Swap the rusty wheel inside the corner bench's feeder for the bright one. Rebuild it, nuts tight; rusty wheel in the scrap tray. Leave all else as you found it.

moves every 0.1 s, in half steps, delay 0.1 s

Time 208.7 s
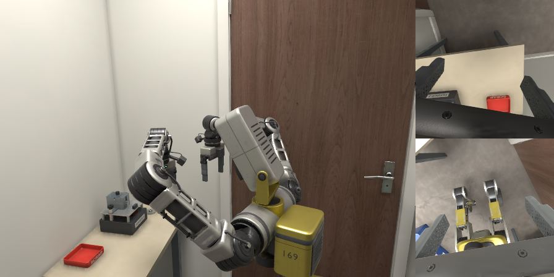C513 R502606536500600500555500584110e564565571 L457609493500600500445500416110e461567422

hold
R500496500 L500496500
R500488500e500488500 L500488500e500488500
R500476500e500474500 L500476500e500474500
R500466500e500464500 L500466500e500464500
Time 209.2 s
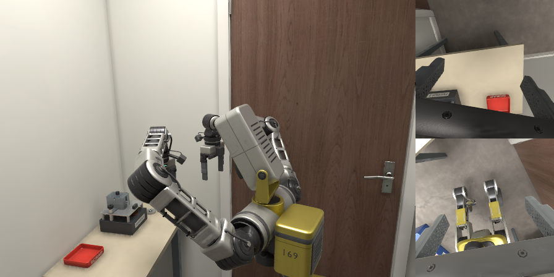C513 R502604536500600500555500584110e564564571 L457607493500600500445500416110e462566422

R500456500e500460500 L500456500e500460500
R500450500e500456498 L500450500e502456502
R500452500e500456498 L500452500e502456502
R500458500e500458500 L500456500e500458500
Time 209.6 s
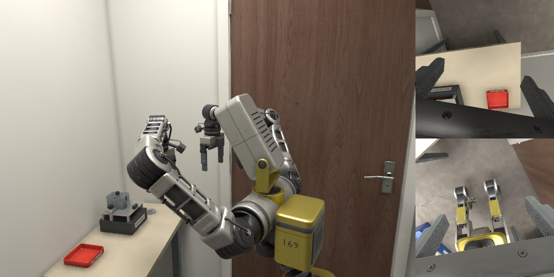C513 R502594536500600500555500584110e564556571 L457597493500600500445500416110e462557423

R500460500e500460500 L500460500e498460500
R500460500e500460500 L500460500e500460500
R500458500e500460500 L500458500e500460500
R500460500e500460500 L500462500e500460500
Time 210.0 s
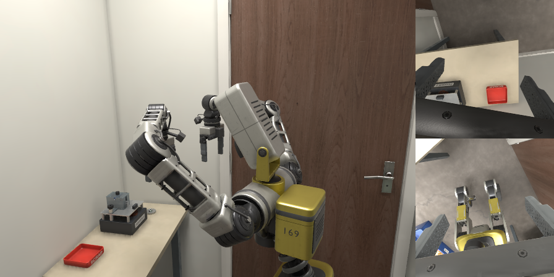C513 R502585536500600500555500584110e564546571 L457588493500600500445500416110e462548423

R500462500e500460500 L500462500e500460500
R500462500e500460500 L500460500e500460500
R500460500e500460500 L500460500e500460500
R500460500e500460500 L500462500e500460500
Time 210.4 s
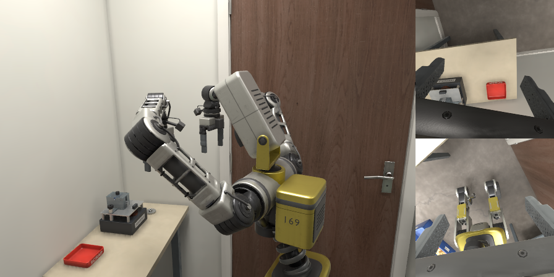C513 R502576536500600500555500584110e564538571 L457579493500600500445500416110e462539423

R500460500e500460500 L500462500e500460500
R500462500e500460500 L500460500e500460500
R500460500e500460500 L500460500e500460500
R500464500e500462502 L500464500e498462498
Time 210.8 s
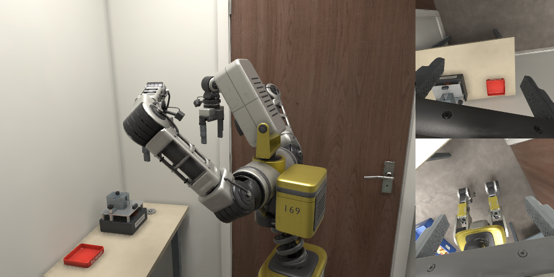C513 R502566536500600500555500584110e564526571 L457569493500600500445500416110e462528423

R500476500e500464504 L500476500e496464498
R500488500 L500488500
hold
hold
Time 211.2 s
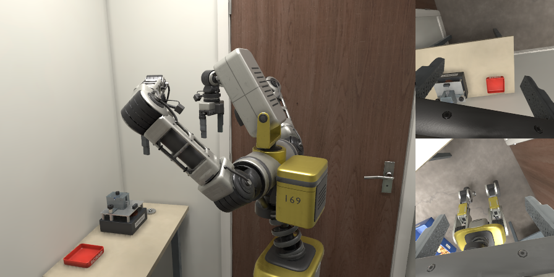C513 R503563536500600500555500584110e564522571 L457566493500600500445500416110e461523422

hold
hold
hold
R500500500 B500500504
B500500514
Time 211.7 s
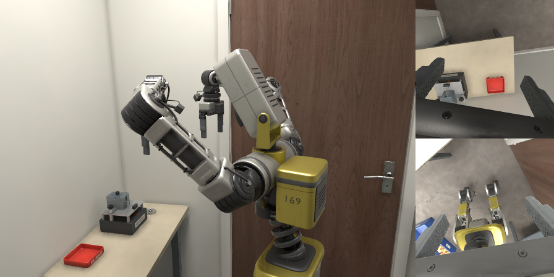C513 R502563536500600500555500584110e564522571 L457566493500600500445500416110e461524422

B500500527
L498500498 B500500540
R498500498 B500500552
L500500498 B500500561
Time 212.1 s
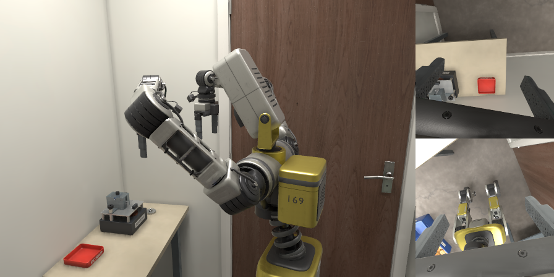C513 R496563531500600500546500589110e556522572 L455566484500600500454500411110e465524416

L500500498 B500500568
B500500572
B500500573
B500500572
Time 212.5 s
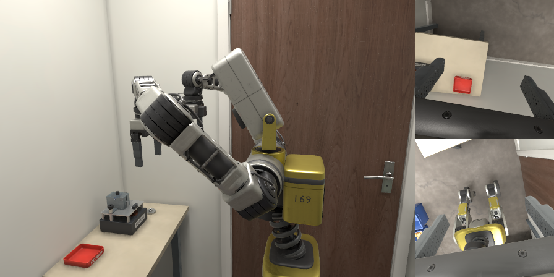C513 R484563517500600500527500596110e535522570 L454566462500600500473500404110e478524398

B500500568
B500500562
B500500553
B500500542
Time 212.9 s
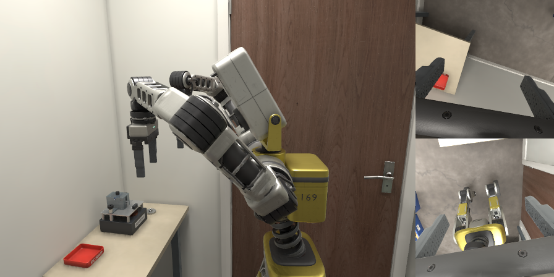C513 R475563500500600500505500600110e511522562 L457566440500600500495500400110e497524382

B500500530
B500500517
R500500502 L500500502 B503500505
B515500499
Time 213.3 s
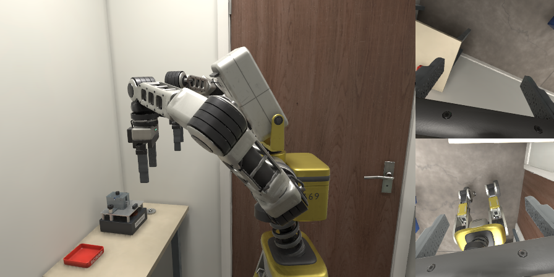C513 R473563495500600500499500600110e505522559 L459566434500600500501500400110e503524378

R498500502 B530500498
B544500499
B550500499
B549500499
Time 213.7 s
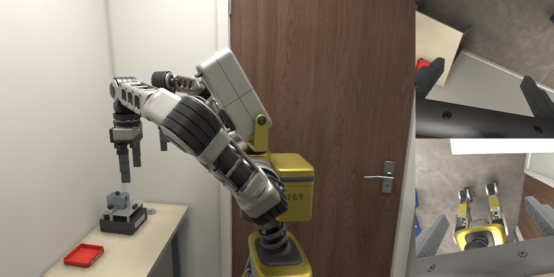C513 R456563496500600500499500600110e488522559 L441566435500600500500500400110e485524379

B541500500
B528500500
B512500500
B501500497
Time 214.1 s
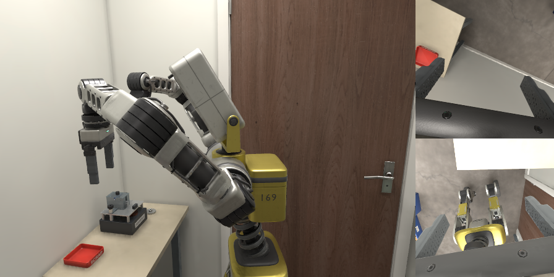C513 R442563496500600500500500600110e475522559 L428566435501600500500500400110e471524379

L506496501 B497500492
B498500486
B500500480
B501500474
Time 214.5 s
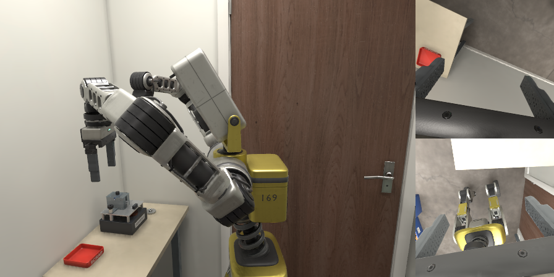C513 R445563499500600500503500600110e478522560 L428566438500600500497500400110e470524380

B501500468
B500500463
L500500502 B500500458
B500500454
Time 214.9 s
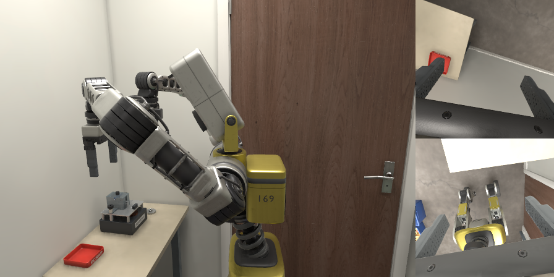C513 R448563507500600500513500599110e487522564 L426566448500600500487500401110e462524386

B500500449
R502500502 B500500444
B500500439
B500500435
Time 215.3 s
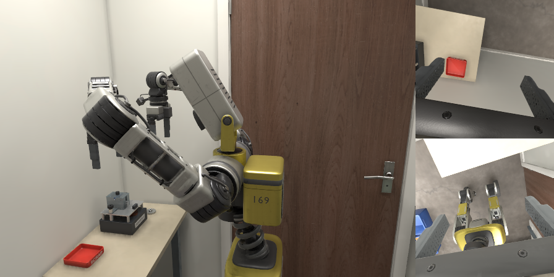C513 R456563519500600500529500596110e503522569 L424566465500600500471500404110e450524396

B500500432
B500500429
L500500502 B500500426
B500500423
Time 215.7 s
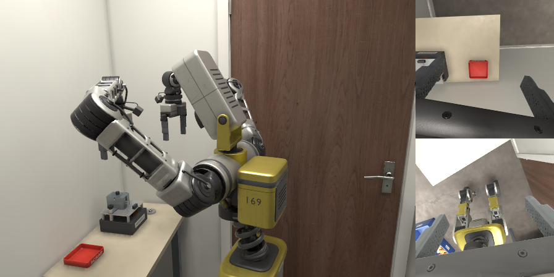C513 R470563534500600500551500586110e530522571 L426566489500600500449500414110e434524419

B500500421
B500500419
B500500417
B500500416
